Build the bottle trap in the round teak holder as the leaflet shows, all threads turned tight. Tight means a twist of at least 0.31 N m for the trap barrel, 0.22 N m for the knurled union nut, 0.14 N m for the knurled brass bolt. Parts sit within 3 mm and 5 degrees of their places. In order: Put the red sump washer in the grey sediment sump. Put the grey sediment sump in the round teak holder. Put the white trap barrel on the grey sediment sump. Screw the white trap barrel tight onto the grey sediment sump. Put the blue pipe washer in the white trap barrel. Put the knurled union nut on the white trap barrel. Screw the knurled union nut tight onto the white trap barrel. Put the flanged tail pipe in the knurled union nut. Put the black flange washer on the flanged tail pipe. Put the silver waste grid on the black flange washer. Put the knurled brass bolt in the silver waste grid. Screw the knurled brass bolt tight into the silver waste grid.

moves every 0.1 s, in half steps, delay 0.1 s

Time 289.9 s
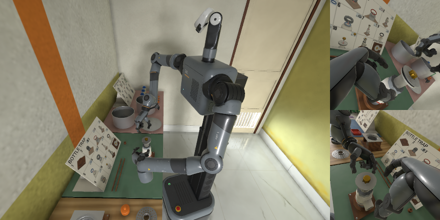C533 R470674454522593472423499437039t517508616i527584617m506543575r487540566e490576552 L471690422528532591596484475036t517490623i527418625m506456575r487460567e557633358

R493530542482518487500 L530490473466480515500
R492532537484516488500 L532490477465482514500
R491534536487516490500 L534492481464482511500e562470464
R492532531488516493500 L532490487467482510500e575492503
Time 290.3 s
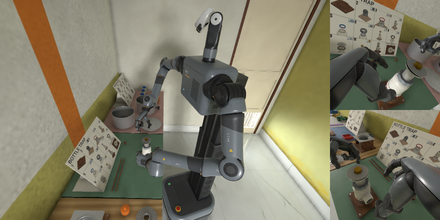C533 R468680463527586457415500447039t517508616i527584617m506543575r487540566e508587560 L477689415511557582599491493036t517490623i527418625m506456575r487460567e573627348

R494534525489512494500 L531488488467482510500e593516552
R497536518491508496500 L534490488464482508500e596524582
R498524509494506498500 L530494487466482505500
L521498488473486502500
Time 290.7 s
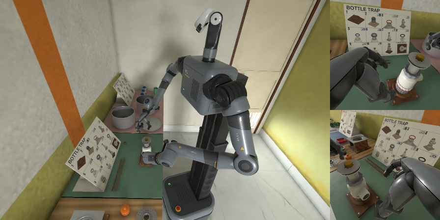C533 R467687468527582449411500454039t517508616i527584617m506543575r487540566e521599560 L483687411496576565600498508036t517490623i527418625m506456575r487460567e591628355

R497502500 L512502491483492500500
L504504495
hold
hold
